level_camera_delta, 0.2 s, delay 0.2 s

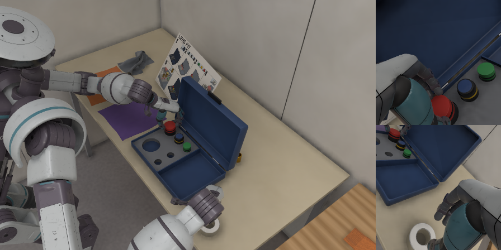R 92 1126 667, -1 100 0, 42 0 91, 40, tips 21 28 153, 30 88 154, 6 88 155. L -60 1184 1156, 3 100 2, -93 3 -38, 45, tips 22 -23 153, 30 -88 155, 6 -90 154. Base. Camera 1263, 1 72 70, 100 -2 0

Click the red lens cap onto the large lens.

R500500500500500500499t500500500i500499500 L499506500500500500484t502474494i499517496m501509497 B500500500
